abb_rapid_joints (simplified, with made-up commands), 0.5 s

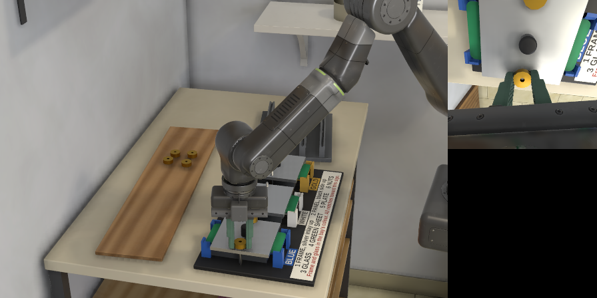R joints -46 52 77 0 51 -64, 493 359 68, 0 0 -100, -94 -34 0, 24. Torso joints 469. Base. Camera 17 1526 948, 35 -81 -47, -92 -39 -2
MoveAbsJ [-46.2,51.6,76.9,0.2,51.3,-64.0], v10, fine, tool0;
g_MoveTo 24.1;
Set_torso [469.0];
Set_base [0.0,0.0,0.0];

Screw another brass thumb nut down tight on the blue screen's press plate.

MoveAbsJ [-46.4,51.6,77.0,-0.1,51.2,-0.4], v10, fine, tool0;
g_MoveTo 0.0;
Set_base [0.1,0.0,0.0];
